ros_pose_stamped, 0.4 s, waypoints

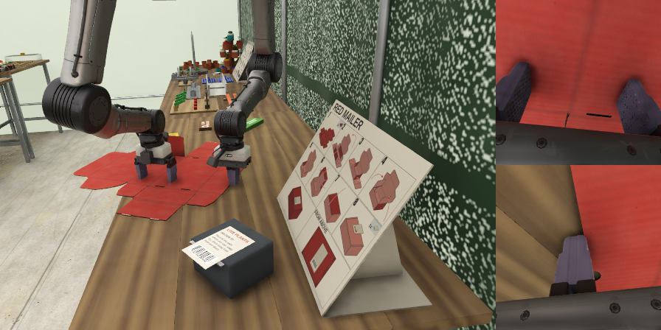R -7 -13 814, -1 0 -100, 95 32 -1, 0. L 213 94 815, 0 0 -100, -95 -32 0, 94. Base. Camera -653 741 1277, 57 -72 -39, -80 -60 -4
right_pose: {position: {x: -0.0073, y: -0.0130, z: 0.8139}, orientation: {x: -0.582, y: -0.813, z: 0.002, w: 0.005}}
right_gripper: {position: 0.0000}
left_pose: {position: {x: 0.2128, y: 0.0937, z: 0.8148}, orientation: {x: 0.813, y: -0.582, z: 0.002, w: 0.001}}
left_gripper: {position: 0.0937}
base: {forward: 0.0000, left: 0.0000, turn_left: 0.000}

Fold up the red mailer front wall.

right_pose: {position: {x: 0.0053, y: -0.0083, z: 0.8455}, orientation: {x: -0.579, y: -0.811, z: -0.072, w: -0.047}}
left_pose: {position: {x: 0.2088, y: 0.0968, z: 0.8038}, orientation: {x: 0.813, y: -0.582, z: 0.000, w: 0.000}}
base: {forward: 0.0001, left: -0.0001, turn_left: 0.000}
